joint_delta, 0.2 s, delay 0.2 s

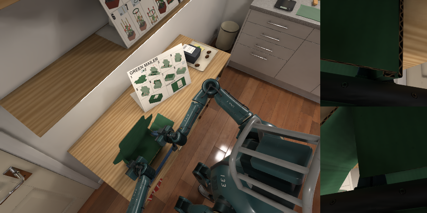R joints 97 21 -116 113 35 -76 110, 514 -47 899, 77 0 -64, -1 100 0, 2. L joints 94 45 -112 115 43 -63 87, 523 174 880, 63 0 -78, 1 100 0, 10. Torso joints 351. Base. Camera 247 281 1863, 30 -44 -85, -83 -55 0

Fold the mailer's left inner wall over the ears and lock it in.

R497500499493513512491498 L487499494489498522493503 T498 B500500500
